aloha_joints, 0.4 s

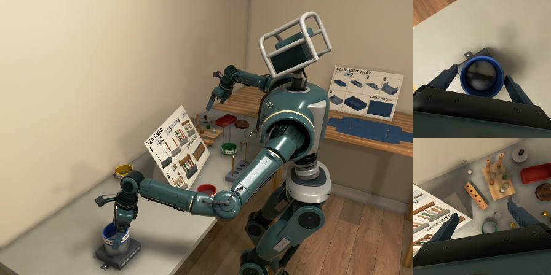R joints 52 69 -34 133 -115 108 74, 405 -332 247, 41 -20 -89, -43 -90 1, 110. L joints 44 47 -25 69 -138 84 27, 578 498 95, 32 17 -93, 45 -89 -1, 104. Torso joints 404. Base. Camera 90 1259 898, 20 -87 -46, -98 -22 0
[0.774, 0.822, -0.436, 1.213, -2.411, 1.458, 0.474, 0.94, 0.901, 1.197, -0.602, 2.315, -2.013, 1.880, 1.286, 1.00, 0.404, 0.000, 0.000, 0.000]

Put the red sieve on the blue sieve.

[0.757, 0.852, -0.392, 1.393, -2.390, 1.592, 0.521, 0.94, 0.899, 1.198, -0.602, 2.316, -2.014, 1.878, 1.287, 1.00, 0.404, 0.000, 0.000, 0.000]
